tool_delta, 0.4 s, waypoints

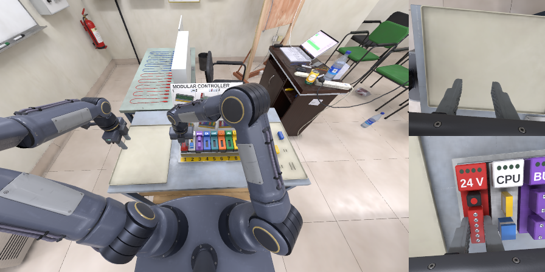R -110 627 397, -1 100 0, 100 1 3, 19. L -373 549 353, 0 100 0, -3 0 100, 42. Base. Head -2 54. Camera 728, 0 81 58, 100 0 0

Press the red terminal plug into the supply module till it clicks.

R500500498500500500515 L499499499500500500500 B500500500 E503500
